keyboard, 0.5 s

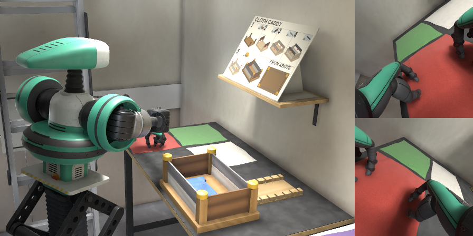R -102 845 1957, -2 99 12, 93 -2 37, 28, tips 14 21 125, 24 53 126, 6 75 126, -10 40 66, -22 39 60. L -162 845 2109, 5 99 -9, -93 1 -37, 27, tips 15 -25 125, 24 -59 125, 6 -76 125, -10 -40 66, -21 -39 60. Base. Camera 1660, 1 34 94, 100 -2 0

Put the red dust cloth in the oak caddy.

R> x28 thumb 5 43 -19 index -6 -18 -10 middle -1 -20 -8 ring 0 0 -3 little 1 0 -3 L> x3 thumb 0 2 1 index -1 7 0
